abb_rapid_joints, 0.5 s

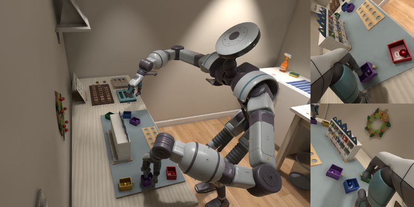R joints 95 81 -67 122 76 -46 13, 659 -330 153, 12 7 -99, 85 50 14, 18, tips 24 32 133, 25 85 135, 9 55 92. L joints 77 53 -37 99 77 -85 -54, 739 347 74, 17 29 -94, -16 95 26, 37, tips 22 -19 153, 21 -97 155, 9 -54 93. Torso joints 386. Base. Camera 972 1013 909, -29 -81 -51, -95 31 5
T_ROB_R: MoveAbsJ [95.4,81.2,-66.5,122.1,76.5,-46.1,13.3], vmax, fine, tool0;
T_ROB_R: g_MoveTo 17.8;
T_ROB_R: Set_thumb [23.9,31.6,133.5];
T_ROB_R: Set_index [25.3,84.9,135.4];
T_ROB_R: Set_middle [8.7,54.7,92.4];
T_ROB_L: MoveAbsJ [77.1,53.3,-37.1,99.1,77.4,-85.3,-54.3], vmax, fine, tool0;
T_ROB_L: g_MoveTo 36.6;
T_ROB_L: Set_thumb [21.7,-18.5,153.1];
T_ROB_L: Set_index [21.2,-96.9,154.5];
T_ROB_L: Set_middle [8.6,-54.1,92.9];
Set_torso [385.5];
Set_base [0.0,0.0,0.0];

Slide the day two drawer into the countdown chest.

T_ROB_R: g_MoveTo 17.7;
T_ROB_R: Set_thumb [23.9,31.8,133.4];
T_ROB_R: Set_index [25.9,84.6,134.7];
T_ROB_R: Set_middle [8.7,54.7,92.5];
T_ROB_L: MoveAbsJ [67.9,58.0,-31.2,106.7,82.1,-71.5,-57.7], vmax, fine, tool0;
T_ROB_L: g_MoveTo 36.3;
T_ROB_L: Set_thumb [21.7,-18.7,153.2];
T_ROB_L: Set_index [21.0,-96.6,154.6];
T_ROB_L: Set_middle [8.7,-54.6,92.3];
